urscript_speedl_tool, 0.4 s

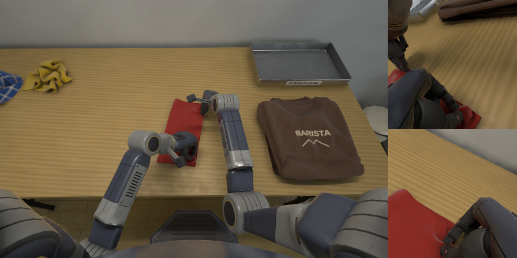R 38 661 475, -25 97 4, 5 -3 100, 0, tips 16 31 124, 18 46 124, 7 45 63, -10 43 56, -22 42 51. L -8 660 264, 18 97 -16, -67 0 -74, 0, tips 17 -38 124, 16 -54 126, 6 -45 63, -10 -43 56, -22 -41 51. Base. Head 0 60. Camera 1483, 0 87 50, 100 0 0

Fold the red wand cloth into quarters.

speedl(in_tool([0.000, 0.000, 0.000, 0.00, 0.00, 0.00]), a=5) # right
rq_move(184) # right
set_thumb([-0.012, -0.124, 0.041]) # right
set_index([-0.026, 0.156, 0.051]) # right
set_middle([0.000, -0.003, 0.024]) # right
set_ring([0.000, -0.006, 0.020]) # right
set_little([0.000, -0.005, 0.015]) # right
speedl(in_tool([0.001, -0.002, 0.001, 0.00, 0.00, 0.00]), a=5) # left
rq_move(182) # left
set_thumb([-0.012, 0.134, 0.041]) # left
set_index([-0.021, -0.144, 0.044]) # left
set_middle([0.000, 0.003, 0.016]) # left
set_ring([0.001, 0.005, 0.014]) # left
set_little([-0.002, 0.004, 0.011]) # left
set_base([0.000, 0.000, 0.000])
set_head([0.00, 0.00])
